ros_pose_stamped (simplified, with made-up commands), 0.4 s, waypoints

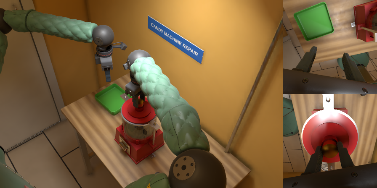R 669 -4 298, -1 0 -100, 98 18 -1, 33. L 670 229 283, 0 0 -100, -47 -88 0, 58. Base. Camera 206 -578 1121, 44 53 -73, 77 -63 1
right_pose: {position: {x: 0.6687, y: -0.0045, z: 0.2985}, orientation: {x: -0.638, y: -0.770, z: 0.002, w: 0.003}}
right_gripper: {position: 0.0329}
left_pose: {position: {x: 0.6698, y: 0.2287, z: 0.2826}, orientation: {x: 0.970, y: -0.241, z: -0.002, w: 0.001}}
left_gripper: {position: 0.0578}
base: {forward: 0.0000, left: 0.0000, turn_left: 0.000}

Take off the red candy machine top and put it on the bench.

right_pose: {position: {x: 0.6692, y: -0.0046, z: 0.2980}, orientation: {x: -0.258, y: -0.966, z: 0.002, w: 0.002}}
right_gripper: {position: 0.0212}
left_pose: {position: {x: 0.6700, y: 0.2287, z: 0.2825}, orientation: {x: 0.970, y: -0.241, z: -0.002, w: 0.001}}
base: {forward: -0.0001, left: -0.0002, turn_left: 0.000}
